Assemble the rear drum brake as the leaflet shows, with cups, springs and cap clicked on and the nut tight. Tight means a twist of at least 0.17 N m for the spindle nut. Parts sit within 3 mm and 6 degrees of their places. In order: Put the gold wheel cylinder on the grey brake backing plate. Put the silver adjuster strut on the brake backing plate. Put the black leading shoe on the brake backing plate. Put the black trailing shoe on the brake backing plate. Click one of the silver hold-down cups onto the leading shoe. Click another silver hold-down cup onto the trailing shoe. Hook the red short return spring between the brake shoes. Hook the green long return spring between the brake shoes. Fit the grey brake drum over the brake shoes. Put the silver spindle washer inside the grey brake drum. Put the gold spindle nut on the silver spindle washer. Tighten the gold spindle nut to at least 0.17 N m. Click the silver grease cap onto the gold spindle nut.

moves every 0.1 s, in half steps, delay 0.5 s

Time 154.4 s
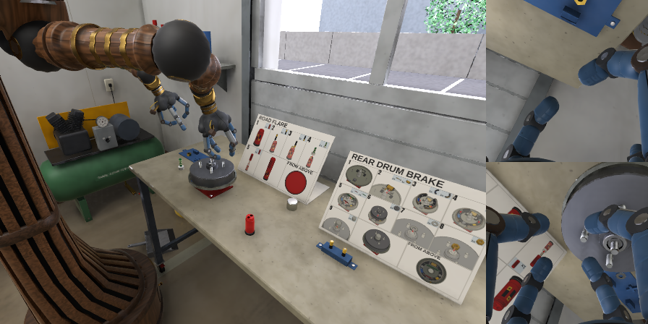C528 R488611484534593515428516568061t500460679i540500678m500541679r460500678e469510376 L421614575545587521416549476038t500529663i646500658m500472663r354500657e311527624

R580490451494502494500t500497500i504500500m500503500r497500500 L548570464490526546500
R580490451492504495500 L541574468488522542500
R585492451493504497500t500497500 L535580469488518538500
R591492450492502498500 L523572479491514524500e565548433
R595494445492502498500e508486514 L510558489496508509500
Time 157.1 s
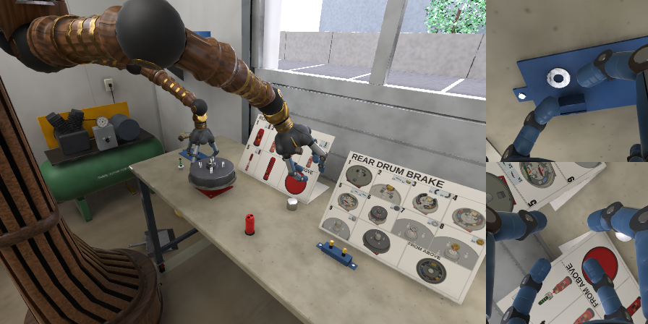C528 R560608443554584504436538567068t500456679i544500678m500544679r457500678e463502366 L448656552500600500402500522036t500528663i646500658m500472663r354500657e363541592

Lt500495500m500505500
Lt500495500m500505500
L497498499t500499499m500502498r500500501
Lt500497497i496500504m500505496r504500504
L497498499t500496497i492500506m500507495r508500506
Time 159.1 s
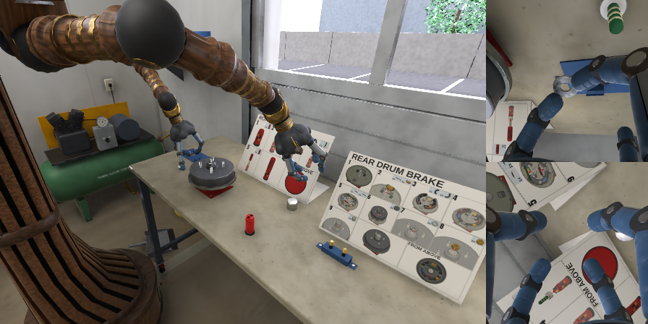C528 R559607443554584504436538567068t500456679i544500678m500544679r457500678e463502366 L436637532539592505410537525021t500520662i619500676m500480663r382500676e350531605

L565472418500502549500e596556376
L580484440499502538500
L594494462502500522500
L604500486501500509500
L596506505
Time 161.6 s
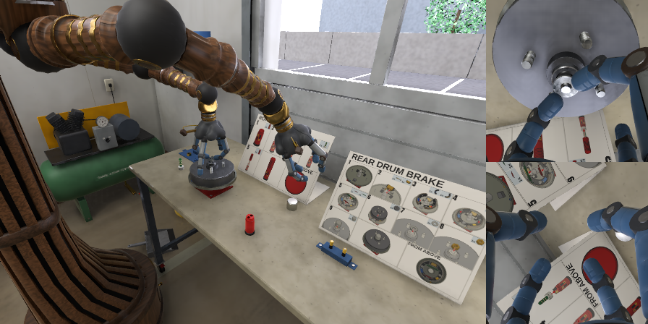C528 R560608443554584504436538567068t500456679i544500678m500544679r457500678e463502366 L467627496501600501404500528021t500520663i616500677m500480663r384500677e385541560

hold
hold
hold
Lm500505497
L497496499t500498499m500502499
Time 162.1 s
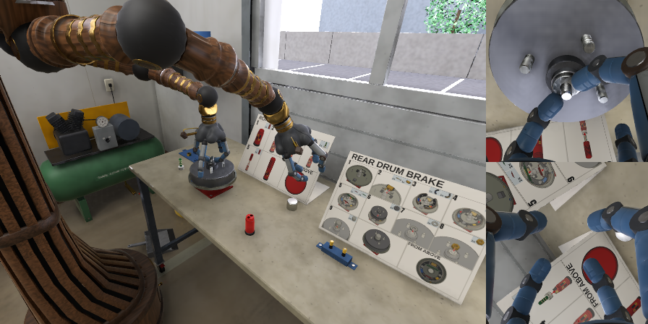C528 R560608443554584504436538567068t500456679i544500678m500544679r457500678e463502366 L467630496501600501404500528021t500520663i616500677m500480663r384500677e385542559

Lt500501500m500499500
hold
Lt500502500m500498500
Lt500505500i511500494m500495500r489500494
Lt500504500i519500490r481500489
Lt500501500i523500486m500499500r480500488
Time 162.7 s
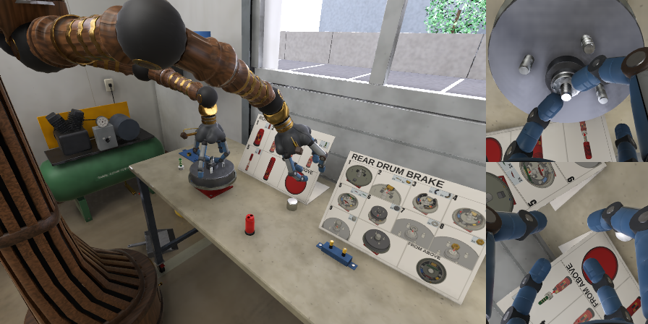C528 R560608443554584504436538567068t500456679i544500678m500544679r457500678e463502366 L467629496501600501404500528021t500520663i616500677m500480663r384500677e385542559

L496484500t500501500i516500489m500499500r482500488
L497466502i507500495r487500491
L488462519500502496500t500501500i505500496r492500493
L472468543499504491500i505500496r496500496e476486557
L459482564499506479500i506500495r498500498e450494591
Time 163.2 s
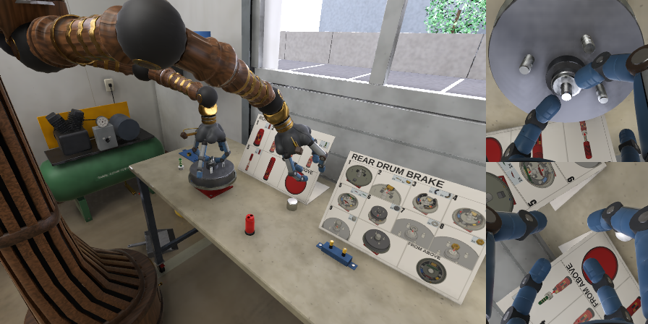C528 R559608443554584504436538567068t500456679i544500678m500544679r457500678e463502366 L467629496501600501404500528030t500525663i634500667m500475662r368500668e385542559

L454496575501510467500e429494611
L448506581502512461500e414500613
L444508585506512456500e400508610
L442514589510512454500e386520602
L440518590513514464500e394514583
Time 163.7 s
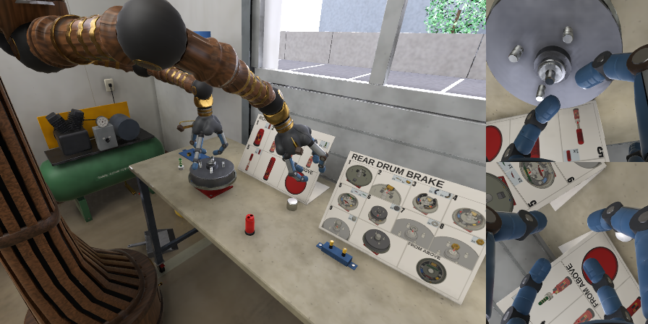C528 R560608443554584504436538567068t500456679i544500678m500544679r457500678e463502366 L463622504510600501405509531031t500526663i643500660m500475662r355500658e378539573

L440522595516516481500e410500564
L442528598520516495500e430486550
L445534599519514505500e445474540
L447538598514514519500e468456529
L449542597507514535500e491438520
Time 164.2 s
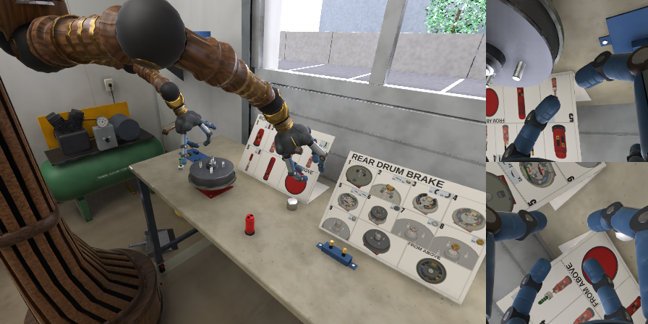C528 R559607443554584504436538567068t500456679i544500678m500544679r457500678e463502366 L450625529547588505420541544031t500526663i646500658m500475662r354500658e350541603

L454544591500512547500e511440507
L461544582494512553500
L464546576490512548500
L462554572487510541500
L466556560490508530500
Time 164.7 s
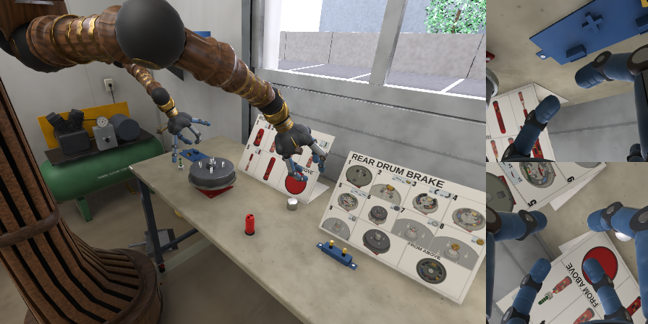C528 R559607443554584504436538567068t500456679i544500678m500544679r457500678e463502366 L435635556539591510425526561031t500526663i646500658m500475662r354500658e336531614

L480550536495504515500e507532489
L489536513e510522489
L495516503
hold
hold
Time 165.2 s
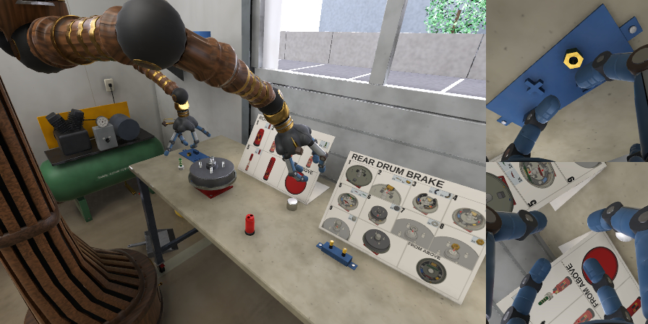C528 R560608443554584504436538567068t500456679i544500678m500544679r457500678e463502366 L424650576502600500427501568031t500526663i646500658m500475662r354500658e338530613

hold
L499508491500504500500
L501520483500506500500
L502526485500504500500
L500524493t500498500m500502500
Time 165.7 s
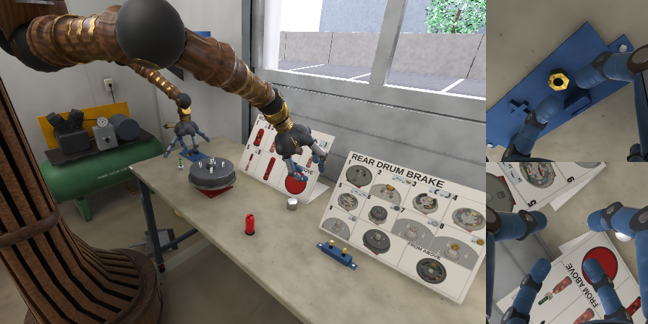C528 R559608443554584504436538567068t500456679i544500678m500544679r457500678e463502366 L423655578500600500427500568031t500526663i646500658m500475662r354500658e339532612

L497516499t500492500m500508500
L497506499t500499500m500501500
Lt500497498i498500501m500506497r503500503
Lt500494495i495500505m500510493r507500506
Lt500490494i492500506m500514491r508500506
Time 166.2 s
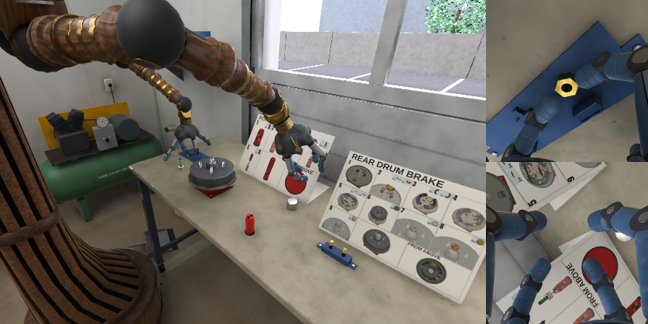C528 R560608443554584504436538567068t500456679i544500678m500544679r457500678e463502366 L424660576499600500429500571031t500525663i646500658m500475662r354500658e341536610

Lt500492496i492500506m500512493r508500506
Li492500506r508500506
Li492500506r508500505
L496496500i492500505r508500505
L496484500t500493495i492500505r508500505
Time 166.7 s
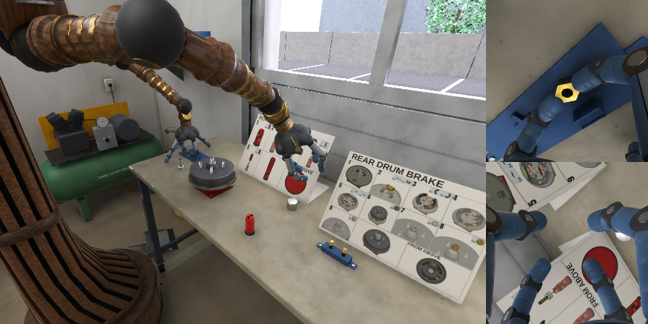C528 R559608443554584504436538567068t500456679i544500678m500544679r457500678e463502366 L424661576500600500429500571019t500520661i641500661m500481661r360500663e341537610

L496472498i492500505r508500505e502482503
L491462485501494497500i492500505r509500505e501474506
L483456468502484492500i491500505r509500504e488480512
L476452449505472481500e454512521
L471450436506462471500r504500502e429548522
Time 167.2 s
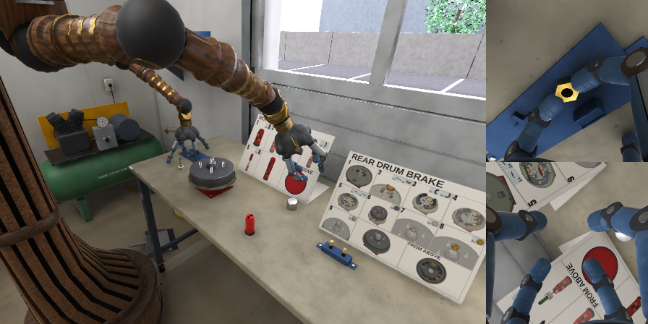C528 R559608443554584504436538567068t500456679i544500678m500544679r457500678e463502366 L424660576500600500429500571019t500520662i629500670m500481661r372500670e341536610

L471450429504456465500e434556514
L476452426498452459500i498500501e439560507
L478452422494448455500e437582496
L484450412482438459500e444604480
L490448403469432465500e457618460
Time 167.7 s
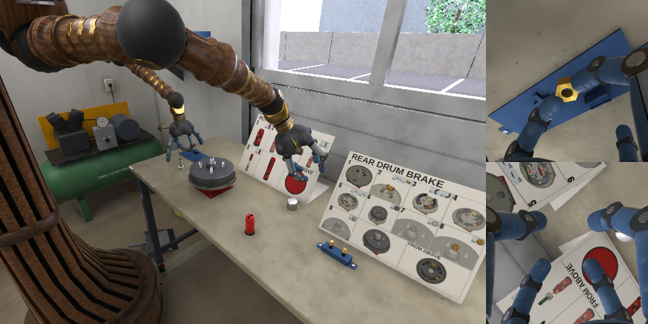C528 R560608443554584504436538567068t500456679i544500678m500544679r457500678e463502366 L420648565513599504417508555019t500520662i618500676m500482661r383500676e331536615

L498450401459428475500e478624441
L506454398453426484500e499624426
L516460399450426491500e518620410
L524464401450428495500e530614395
L535468404450428495500e538604381
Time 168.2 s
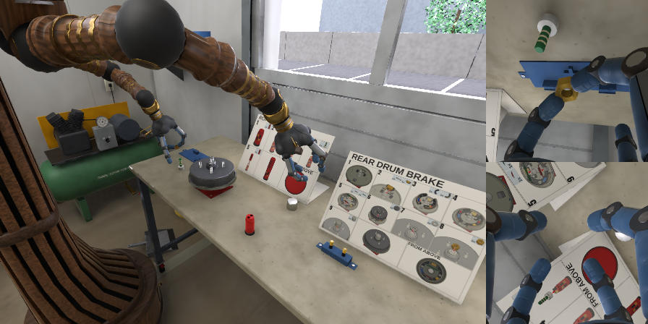C528 R559607443554584504436538567068t500456679i544500678m500544679r457500678e463502366 L416634543544589509410544502019t500520662i617500677m500482661r384500677e315560612

L549472403449426496500e546592372
L555480413453430500500e562558390
L554490435466442509500e584506438
L554494451475452513500e597466474
L557492459477456516500e599448487
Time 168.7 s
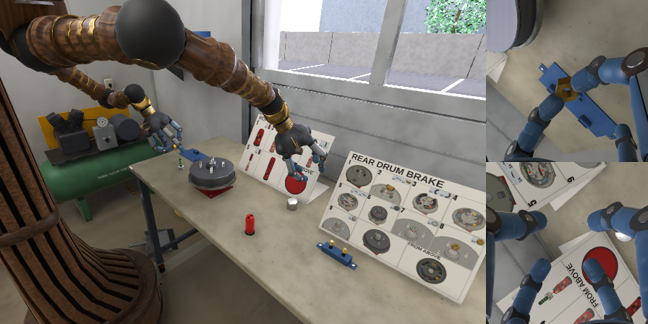C528 R560608443554584504436538567068t500456679i544500678m500544679r457500678e463502366 L423622516548588500441532426019t500520662i617500677m500482661r384500677e319591587

L561494465482458525500e613428485
L566496474489458532500e626410480
L574496479490458534500e618412463
L574496488494462532500e597430448
L570498500496468528500e580444440
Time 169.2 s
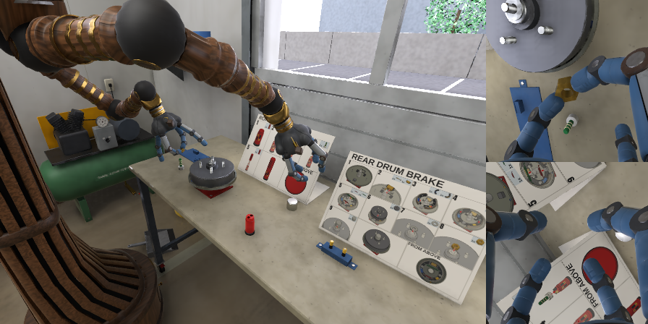C528 R560608444554584504436538567068t500456679i544500678m500544679r457500678e463502367 L438619498539592496490500401019t500520662i617500677m500482661r384500677e342592570

L569500505498470524500e571446436
L559506509500474519500e556452442
L541518510501482509500
L521520508500490500500
hold
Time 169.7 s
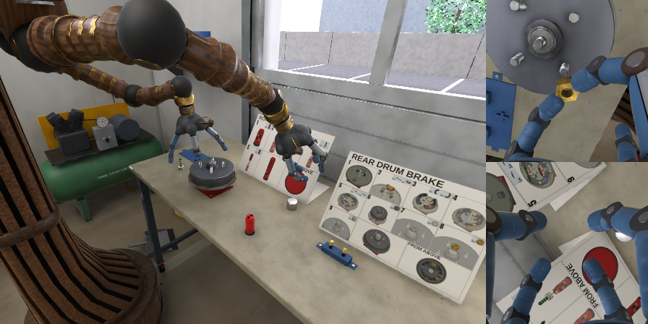C528 R560608443554584504436538567068t500456679i544500678m500544679r457500678e463502366 L457619494509600499529497404019t500520662i616500677m500482661r384500677e371571559

L498500504501500497500
hold
hold
L497500499499494498500
L496504500498478497500
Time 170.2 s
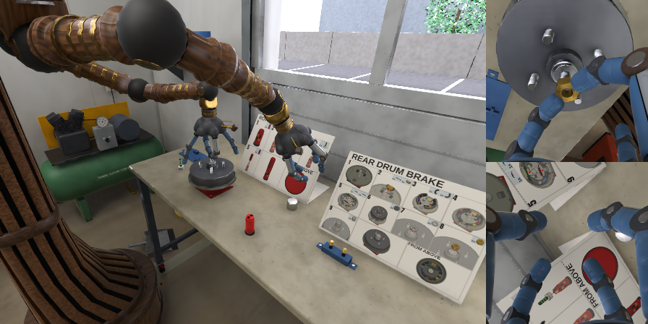C528 R560608443554584504436538567068t500456679i544500678m500544679r457500678e463502366 L467623495499600500543500410019t500520662i616500677m500482661r384500677e379565550

L495506503499476498500
L497508502
L497508499
L497508499
L496508500
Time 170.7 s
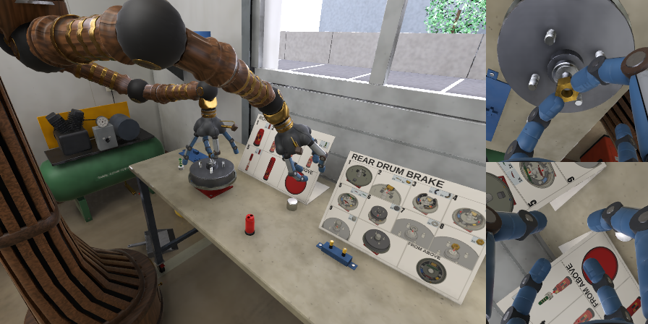C528 R560608443554584504436538567068t500456679i544500678m500544679r457500678e463502366 L467623496501600499550499413019t500520662i616500677m500482661r384500677e378567550

L496510500
hold
L497500499
L498500501
hold
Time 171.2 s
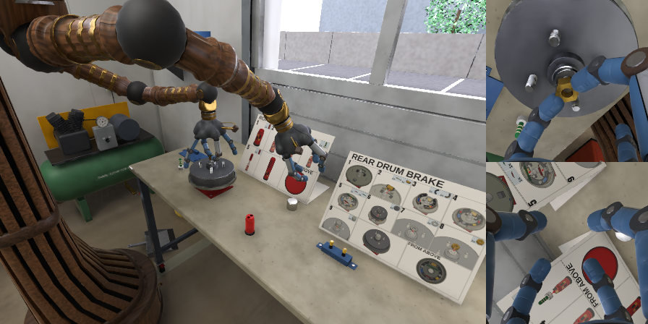C528 R560608443554584504436538567068t500456679i544500678m500544679r457500678e463502366 L467626496501600499554499416019t500520662i616500677m500482661r384500677e377568549

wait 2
L497500499501506502500e511484498
L497500499501540502500e516470507
L497500499500580500500
L497498499500596500500e512470512
L497498499500600500500
L497498499500600500500
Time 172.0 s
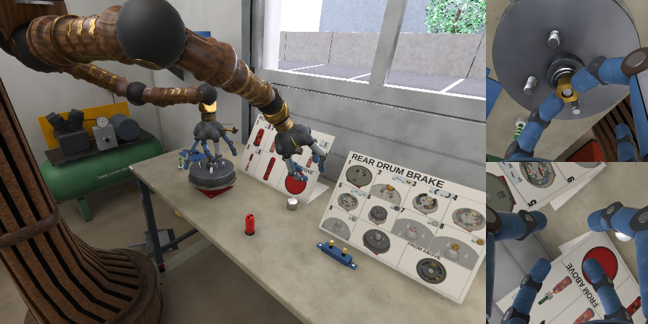C528 R559608443554584504436538567068t500456679i544500678m500544679r457500678e463502366 L467627496501600500553499415018t500519661i616500677m500481661r384500677e377567549

L497500499500598500500e510474505
L497500499498596501500
L497498499498596501500
L497498499500594500500e511476503
L497498499500594500500
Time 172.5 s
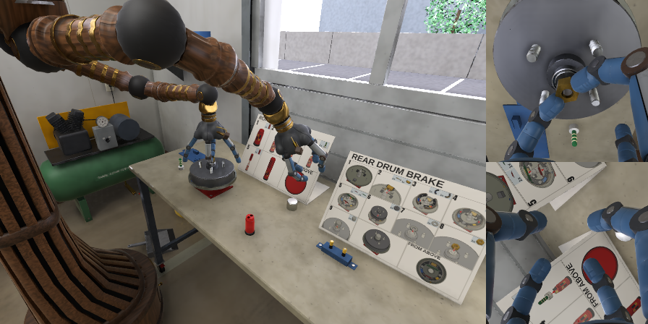C528 R559608443554584504436538567068t500456679i544500678m500544679r457500678e463502366 L467627496500600501478501402019t500519661i616500677m499481661r384500677e380561554

L496498500500594500500
L496498500500594500500e510478501
L496498500500594500500
L497498499500594500500
L496498500500592500500e510480497
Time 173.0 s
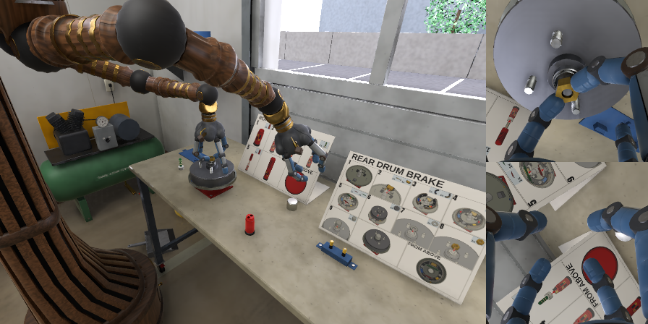C528 R560608443554584504436538567068t500456679i544500678m500544679r457500678e463502366 L467627496500600500409500459019t500519661i616500677m499481661r384500677e381554556

L496498500500592500500
L497498502500594500500
L497498502500594500500e510480497
L497498502500594500500
L498498501500594500500
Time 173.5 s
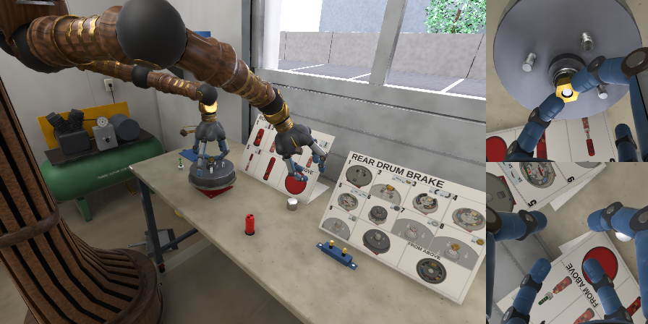C528 R560608443554584504436538567068t500456679i544500678m500544679r457500678e463502366 L467627496500600500412500547019t500519661i616500677m499481661r384500677e383549558

L497498502500594500500e509484492
L497498502500594500500
L498498501502594499500i499500500m502512492
L498498501502594499500e508486493
L497498502500594500500
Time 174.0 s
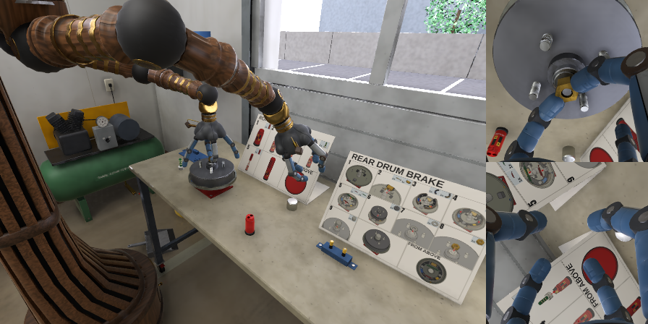C528 R559608443554584504436538567068t500456679i544500678m500544679r457500678e463502366 L467627496500600500483500599019t500519661i616500677m500481661r384500677e384545559

L497498502500592500500e505484497
L498498501499592498500
L497498502500594500500
L497496502500594500500e508490490
L498498501500588500500t500496498m501507496
